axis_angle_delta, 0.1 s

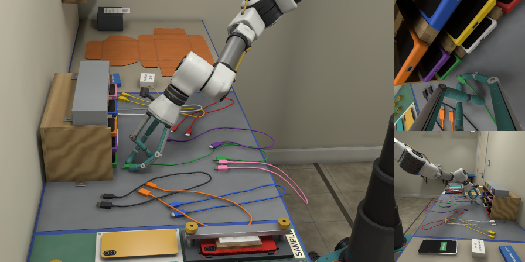R 740 -260 866, 58 -6 -82, -81 9 -58, 44, tips 0 54 154, 14 7 200, -13 8 200. Base. Camera 1139 751 1596, -44 -74 -50, -87 48 5

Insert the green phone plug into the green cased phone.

position: 0.0 -0.1 -1.0; rotation: -0.13 0.99 -0.07 0.4; gripper: 3.3; thumb: 0.0 0.0 0.0; index: -2.1 -1.1 -0.9; middle: 2.0 -1.2 -0.9
base: 0.0 0.0 0.0
